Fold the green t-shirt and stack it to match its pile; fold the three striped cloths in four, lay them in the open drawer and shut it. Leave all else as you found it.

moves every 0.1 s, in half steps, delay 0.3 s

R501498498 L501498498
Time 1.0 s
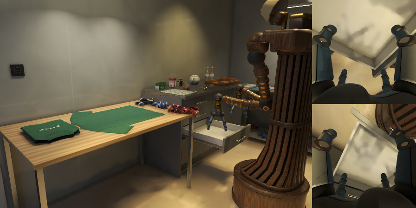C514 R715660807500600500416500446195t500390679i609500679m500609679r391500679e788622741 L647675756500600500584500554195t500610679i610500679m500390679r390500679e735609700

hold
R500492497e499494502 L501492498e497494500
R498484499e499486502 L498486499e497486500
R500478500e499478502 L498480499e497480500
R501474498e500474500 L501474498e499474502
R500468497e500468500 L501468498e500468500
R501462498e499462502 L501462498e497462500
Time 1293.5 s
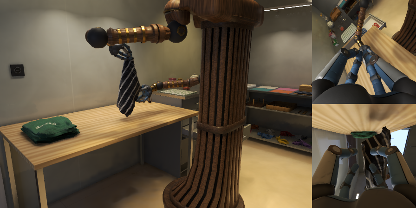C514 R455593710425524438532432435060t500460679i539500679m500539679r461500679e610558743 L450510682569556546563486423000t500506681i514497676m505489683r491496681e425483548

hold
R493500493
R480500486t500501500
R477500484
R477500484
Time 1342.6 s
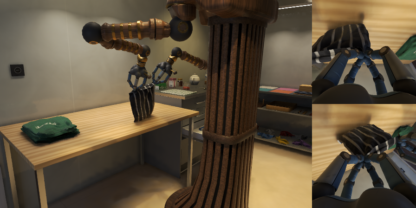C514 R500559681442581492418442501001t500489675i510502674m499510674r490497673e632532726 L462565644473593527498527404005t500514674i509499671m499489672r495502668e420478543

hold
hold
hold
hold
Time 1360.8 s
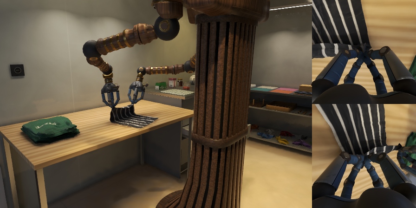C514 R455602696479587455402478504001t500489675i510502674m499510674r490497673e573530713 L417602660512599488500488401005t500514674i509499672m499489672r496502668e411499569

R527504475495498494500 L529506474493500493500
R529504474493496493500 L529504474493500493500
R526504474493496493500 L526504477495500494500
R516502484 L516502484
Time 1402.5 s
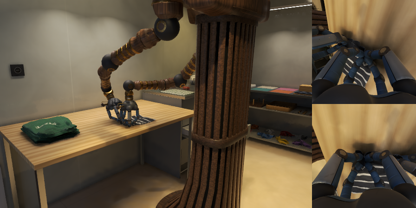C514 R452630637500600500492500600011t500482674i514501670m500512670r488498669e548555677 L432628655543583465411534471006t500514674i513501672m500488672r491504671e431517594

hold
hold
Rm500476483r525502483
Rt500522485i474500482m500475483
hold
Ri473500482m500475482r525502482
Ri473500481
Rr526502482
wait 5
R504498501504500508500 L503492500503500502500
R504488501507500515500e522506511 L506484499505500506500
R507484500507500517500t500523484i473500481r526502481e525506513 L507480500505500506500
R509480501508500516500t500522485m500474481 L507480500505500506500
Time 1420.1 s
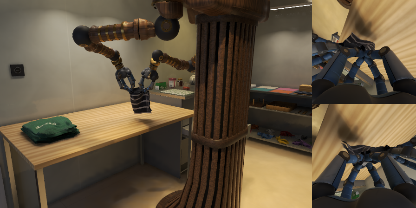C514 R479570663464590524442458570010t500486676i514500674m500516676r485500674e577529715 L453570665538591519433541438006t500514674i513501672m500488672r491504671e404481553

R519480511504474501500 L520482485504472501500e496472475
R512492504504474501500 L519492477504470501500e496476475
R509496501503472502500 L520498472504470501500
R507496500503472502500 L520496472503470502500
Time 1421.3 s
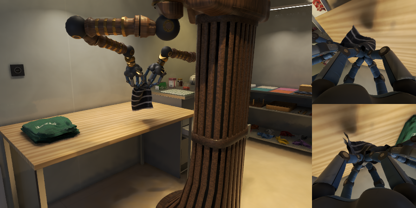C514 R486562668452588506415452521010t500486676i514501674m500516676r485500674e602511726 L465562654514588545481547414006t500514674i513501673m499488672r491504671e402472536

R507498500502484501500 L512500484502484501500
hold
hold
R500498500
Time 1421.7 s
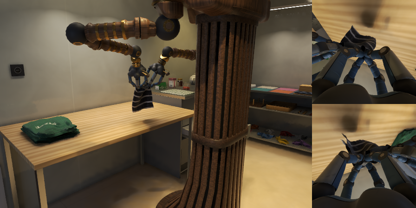C514 R487562668451587497413451500010t500486676i514501674m500516676r485500674e608505727 L469562649503587550501550413006t500514674i513501673m499488672r491504671e403480535

L500498497
hold
hold
hold
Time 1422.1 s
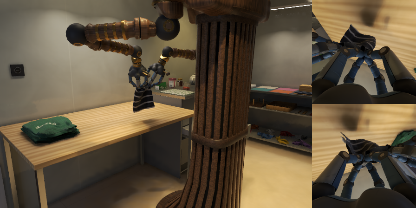C514 R487562668451587497413451499010t500486676i514501674m500516676r485500674e609504727 L469562649502587550502550413006t500514674i513501673m499488672r491504671e403481535

hold
hold
hold
hold
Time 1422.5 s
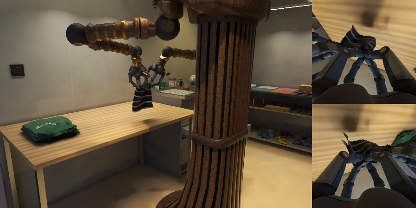C514 R487562668451587497413451499010t500486676i514501674m500516676r485500674e609504727 L469562649502587550502550413006t500514674i513501673m499488672r491504671e403481535

hold
hold
hold
hold
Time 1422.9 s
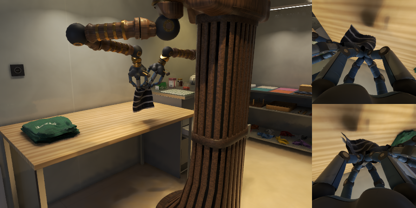C514 R487562668451587497413451499010t500486676i514501674m500516676r485500674e609504727 L469562649502587550502550413006t500514674i513501673m499488672r491504671e403481535

hold
hold
hold
hold
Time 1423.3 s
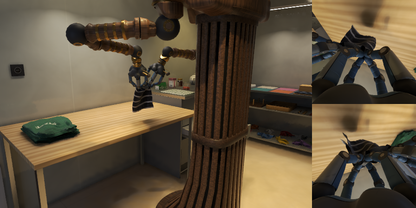C514 R487562668451587497413451499010t500486676i514501674m500516676r485500674e609504727 L469562649502587550502550413006t500514674i513501673m499488672r491504671e403481535

hold
hold
hold
B499497500
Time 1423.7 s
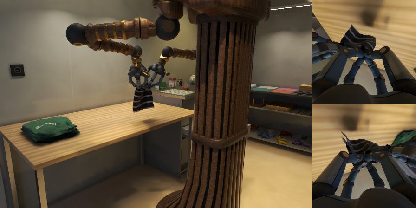C514 R487562668451587497413451499010t500486676i514501674m500516676r485500674e609504727 L469562649502587550502550413006t500514674i513501673m499488672r491504671e403481535

B495492500
B490484500
B486476500
B482469501
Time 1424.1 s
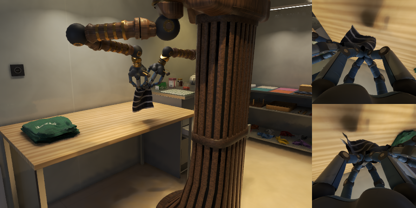C514 R488562668451587497413451499010t500486676i514501674m500516676r485500674e609504728 L470562649502587550502550413006t500514674i513501673m499488672r491504671e403480535

B478463501
B475457500
B472453500
B470449501
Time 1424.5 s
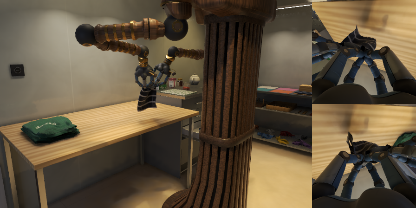C514 R501562671451587497413451499010t500486676i514501674m500516676r485500674e620504730 L483562652502587550502550413006t500514674i513501673m499488672r491504671e414480538

B468446501
B466443501
B465442500
B466442500
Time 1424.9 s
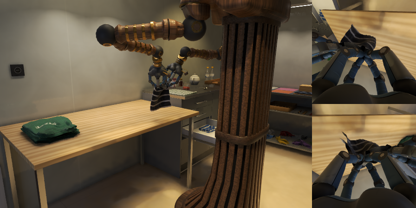C514 R525562678451587497413451499010t500486676i514501674m500516676r485500674e643504737 L507562658502587550502550413006t500514674i513501673m499488672r491504671e438481544

B466443501
B467444501
B468446501
B471450500
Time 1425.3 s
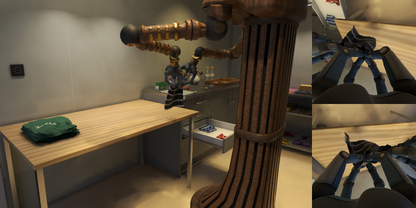C514 R555562686451587497413451499010t500486676i514501674m500516676r485500674e672504745 L537562666502587550502550413006t500514674i513501673m499488672r491504671e467481551

B473455500
B476460500
L496500495500500500500 B480466501
B484472501
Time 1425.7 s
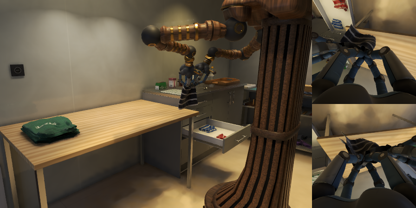C514 R581562693451587497413451499010t500486676i514501674m500516676r485500674e698504752 L563562673502587550502550413006t500514674i513501673m499488672r491504671e494481558

B488479500
B492487500
R500498497 B497494500
B500496500
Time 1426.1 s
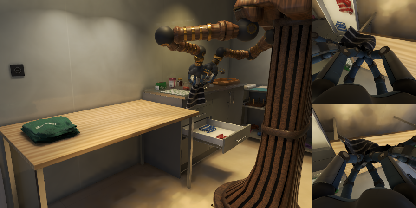C514 R597562697451587496413451498010t500486676i514501674m500516676r485500674e716504757 L579562677501587550502550413006t500514674i513501673m499488672r491504671e512481563

B500493500
B500487500
L506498499 B500479500
B500473500
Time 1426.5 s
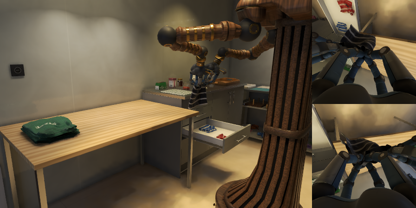C514 R599562698451587497413451498010t500486676i514501674m500516676r485500674e720504758 L581562679502587550503550413006t500514674i513501673m499488672r491504671e516481564

B500467500
B500462500
B501457500
B501453500
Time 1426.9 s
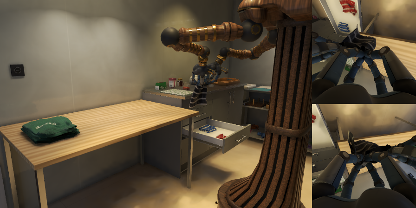C514 R606562705451587497413451498010t500486676i514501674m500516676r485500674e726504764 L588562686502587550502550413006t500514674i513501673m499488672r491504671e522481570

B501449500
B500445499
B500441499
B501439500
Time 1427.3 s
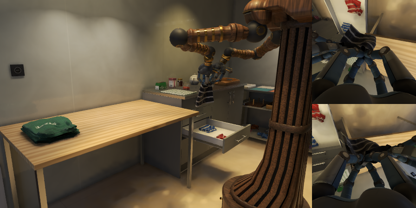C514 R618562718451587497413451498010t500486676i514501674m500516676r485500674e739504778 L600562698502587550502550413006t500514674i513501673m499488672r491504671e535481584

B501437500
B501435499
B501434500
B501434500
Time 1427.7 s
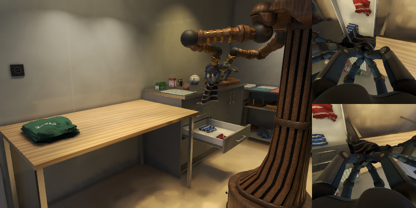C514 R639562739451587497413451498010t500486676i514501674m500516676r485500674e757504797 L621562720502587550502550413006t500514674i513501673m499488672r491504671e553481603

B500435500
B500436499
B501437499
B501439500
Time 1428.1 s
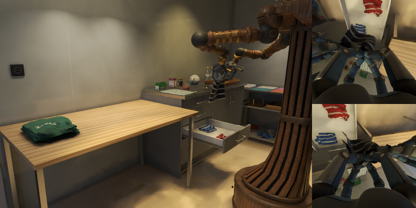C514 R659562761451587497413451499010t500486676i514501674m500516676r485500674e777504818 L641562742502587550502550413006t500514674i513501673m499488672r491504671e573481625

B501442500
B501445500
B500448499
B500453500
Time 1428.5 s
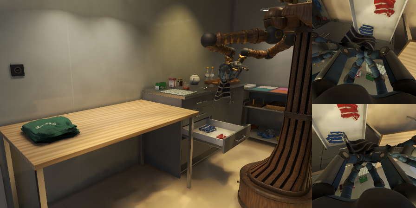C514 R677562779451587497413451499010t500486676i514501674m500516676r485500674e797504839 L658562759502587550502550413006t500514674i513501673m499488672r491504671e592481645

B500458500
B501463500
B501468500
B500474500
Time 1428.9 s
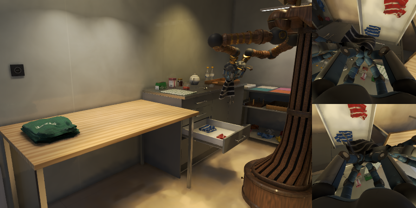C514 R695562798451587497413451499010t500486676i514501674m500516676r485500674e814504856 L677562778502587550502550413006t500514674i513501673m499488672r491504671e608481662

B500480499
B500487500
B500493500
hold
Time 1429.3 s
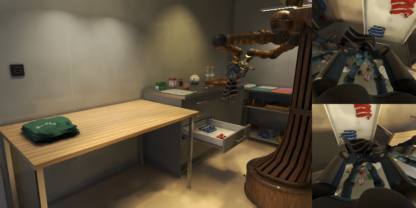C514 R704562808451587497413451499010t500486676i514501674m500516676r485500674e824504866 L686562788502587550502550413006t500514674i513501673m499488672r491504671e619481673

hold
hold
hold
hold
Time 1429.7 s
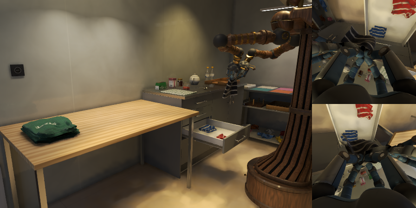C514 R706562809451587497413451499010t500486676i514501674m500516676r485500674e827504869 L688562790502587550502550413006t500514674i513501673m499488672r491504671e621481676

R503498500500500500500 L503498500
hold
R501502498 L500504497
R501512498e500514500 L500512497e500514500
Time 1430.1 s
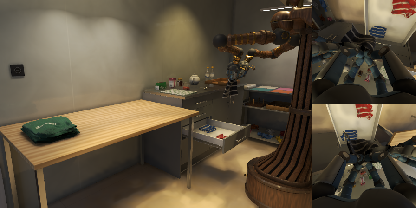C514 R705562809451587497413451499010t500486676i514501674m500516676r485500674e826504869 L687562790502587550502550413006t500514674i513501673m499488672r491504671e621481676

R501522498e500526500 L500524497e500524500
R501532498e500534500 L501532498e500532500
R503540500e501538498 L501540498e500538500
R504542498e501542498 L502544497e500542500
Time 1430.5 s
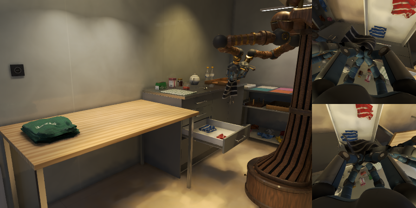C514 R705564809451587497413451499010t500486676i514501674m500516676r485500674e826506869 L687564790502587550502550413006t500514674i513501673m499488672r491504671e621482676

R502536497e500540500 L502538497e500538500
R501534498e499536502 L500534497e500536500
R501536498e499536502 L500536497e500536500
R503538500e500538500 L501538498e500538500
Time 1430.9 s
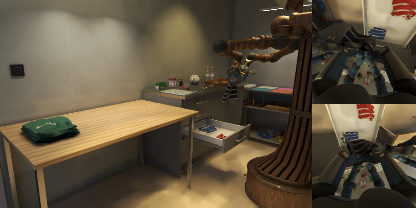C514 R705573809451587497413451499010t500486676i514501674m500516676r485500674e827514869 L688573790502587550502550413006t500514674i513501673m499488672r491504671e621491676

R503534500e500536500 L501536498e500536500
R503532500e500536500 L501534498e500534500
R502534497e499536502 L500534497e500534500
R502534497e499536502 L500534497e500534500
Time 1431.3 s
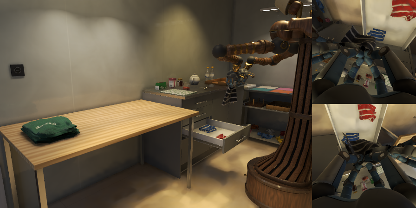C514 R705581809451587497413451499010t500486676i514501674m500516676r485500674e827522869 L687580790502587550502550413006t500514674i513501673m499488672r491504671e621499676

R501534498e499536502 L501534498e500534500
R503534500e499536502 L501534498e499534502
R503540500e500540500 L501540498e500540500
R501538498e500540500 L501538498e500540500
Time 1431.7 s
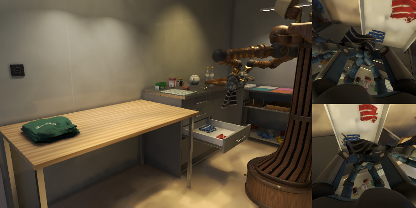C514 R705590809451587497413451499010t500486676i514501674m500516676r485500674e827531869 L687589790502587550502550413006t500514674i513501673m499488672r491504671e621507676

R501534498e500536500 L500534497e500536500
R503530500e499534502 L500532497e500532500
R503536500e499538502 L502538497e500536500
R501540498e500540500 L502540497e500540500
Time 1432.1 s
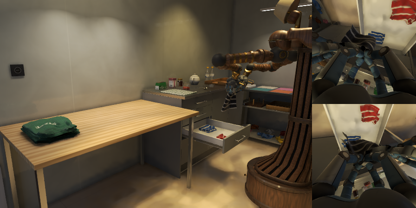C514 R705598809451587497413451499010t500486676i514501674m500516676r485500674e827539868 L687597790502587550502550413006t500514674i513501673m499488672r491504671e621516676

R501534498e500534500 L501534498e500534500
R503530500e500532500 L501532498e500532500
R503530500e500534500 L501532498e500534500
R501532498e500534500 L501532498e500534500
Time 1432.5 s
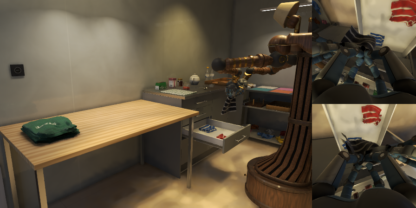C514 R705607809451587497413451499010t500486676i514501674m500516676r485500674e827548869 L687607790502587550502550413006t500514674i513501673m499488672r491504671e621524676

R501528498e499530502 L500528497e500530500
R503524500e498528503 L500524497e500526500
R503514500e498520503 L501514498e499518502
R501504498 L501506498e499506502
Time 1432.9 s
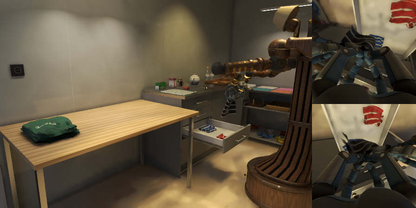C514 R705614809451587497413451499010t500486676i514501674m500516676r485500674e827555868 L688614790502587550502549413006t500514674i513501673m499488672r491504671e621532676

hold
hold
hold
hold
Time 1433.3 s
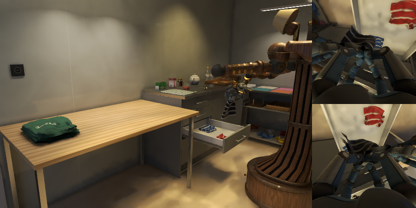C514 R705617809451587497413451499010t500486676i514501674m500516676r485500674e826560869 L687617790502587550502549413006t500514674i513501673m499488672r491504671e621536676

hold
hold
hold
hold
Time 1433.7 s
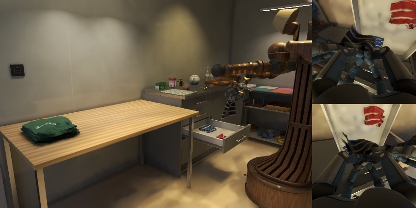C514 R705617809451587497413451499010t500486676i514501674m500516676r485500674e826559869 L687617790502587550502550413006t500514674i513501673m499488672r491504671e621536676

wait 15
R505516493495498494500 L501516491495500494500
R508536486486496488500 L502536484488502486500
R506542485484496484500 L501544481484504484500
R506542485484496484500 L501544481484504484500e500498503
R508544486484496484500 L501544481484504484500
R508542486484496484500 L501542481484504484500
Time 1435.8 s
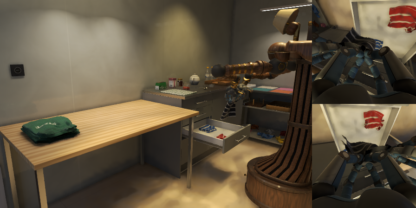C514 R706620808454589494411454500010t500486676i514501674m500516676r485500674e825561869 L688620789505588547503547412006t500514674i513501673m499488672r491504671e621537675

R508542486484496484500e482510497 L501542481483504486500
R508542486484496484500e482510497 L501544481482504484500
R509540491484496484500e483514496 L504540488483504483500
R509536494484496484500e483514496 L504538491484504484500
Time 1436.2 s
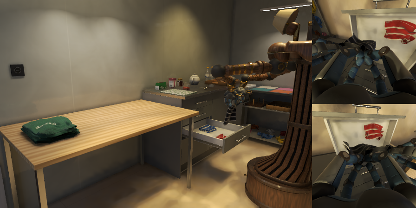C514 R707631804467592480406466502010t500486676i514501674m500516676r485500674e822564868 L689631784519592535505534406006t500514674i513501673m499488672r491504671e621537676

R509536494484496484500e482514494 L504536491484504484500
R509536494486496485500 L507536490484504484500
R509536494484496484500 L507538490484504484500
R509536494484494484500 L506538492483504486500
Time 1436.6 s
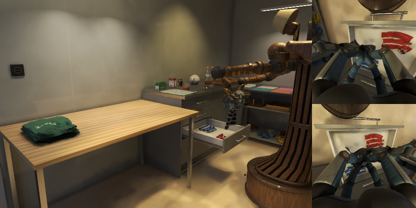C514 R709639801477592469403477503010t500486676i514501674m500516676r485500674e818566867 L690639782530592524505523403006t500514674i513501673m499488672r491504671e622541679

R508536496484494484500 L506536492483504486500
R511534495486496485500 L506534492486504485500e508532523
R508520496491498491500 L505520493491502491500e506520516
L501506496497502498500e503510507
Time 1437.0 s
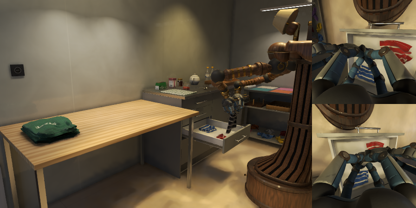C514 R711648799491590457400490501010t500486676i514501674m500516676r485500674e814571865 L692648779543590510504510401006t500514674i513501673m499488672r491504671e623548682

hold
hold
hold
hold
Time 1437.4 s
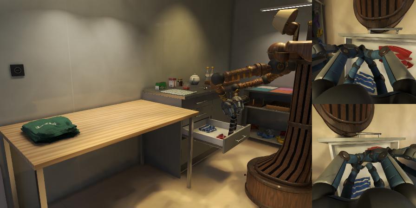C514 R712653798498587450400497499010t500486676i514501674m500516676r485500674e811574864 L693653778550587503502503400006t500514674i513501673m499488672r491504671e624553685

hold
hold
hold
hold
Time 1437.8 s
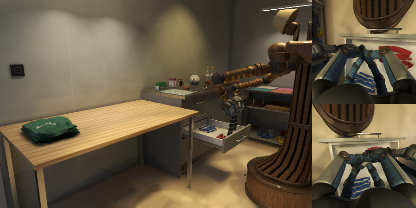C514 R712653798498587450400497499010t500486676i514501674m500516676r485500674e811574864 L693653778550587503502503400006t500514674i513501673m499488672r491504671e624553685

hold
hold
hold
hold
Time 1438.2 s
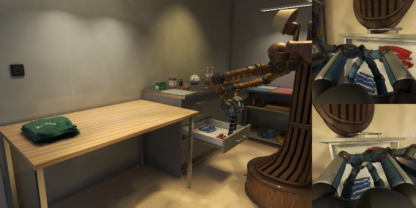C514 R712653798498587450400497499010t500486676i514501674m500516676r485500674e811574864 L693653778550587503502503400006t500514674i513501673m499488672r491504671e624553685

hold
hold
hold
R511502495498500499500 L507502490
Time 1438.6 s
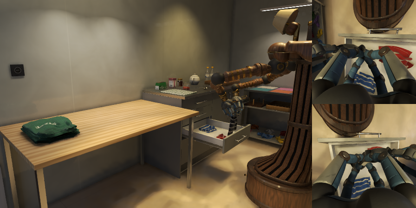C514 R712653798498587450400497499010t500486676i514501674m500516676r485500674e811574864 L693653778550587503502503400006t500514674i513501673m499488672r491504671e624553685

R518506488 L514504483498500499500
R520506485500500497500 L516506482497500498500
R519504484498498496500 L516506482
R519506484e504504498 L517506480497500498500
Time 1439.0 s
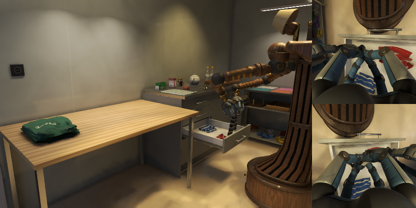C514 R713654797498586450400498499010t500486676i514501674m500516676r485500674e812574864 L694653777550586503502503400006t500514674i513501673m499488672r491504671e624553685

R518506486498500499500e506502499 L514508483
R507510497500500500500e501504498 L503510495500500500500
R494514513502500501500e494504498 L490514507502500504500
R486516517503500502500 L482516514502500504500
